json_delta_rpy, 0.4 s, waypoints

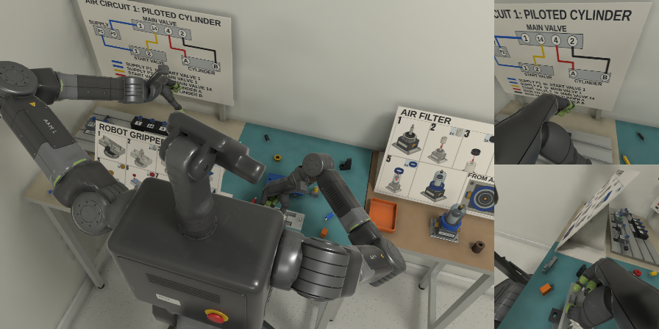R 326 -65 82, -40 -1 -92, 7 100 -4, 11, tips 15 28 124, 15 65 126, 7 43 74, -10 40 66, -22 39 59. L 532 303 270, 29 -51 -81, -86 -50 0, 96, tips 15 12 123, 21 -106 124, 4 -106 125, -13 -107 122, -28 -104 102. Base. Camera -355 -198 1159, 61 19 -77, 30 -95 0

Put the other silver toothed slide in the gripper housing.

{"right": {"position": {"x": 6.7, "y": 1.3, "z": 40.3}, "thumb": {"thumb_x": 0.0, "thumb_y": -0.2, "thumb_z": 0.0}, "index": {"index_x": 0.0, "index_y": 1.0, "index_z": -1.0}, "middle": {"middle_x": 0.0, "middle_y": 0.1, "middle_z": 0.2}, "ring": {"ring_x": -0.1, "ring_y": 0.5, "ring_z": -0.5}, "little": {"little_x": 0.2, "little_y": 0.0, "little_z": 0.1}}, "left": {"position": {"x": 0.2, "y": 0.1, "z": -0.1}}, "base": {"forward": -0.1, "left": 0.0, "turn_left": 0.0}}
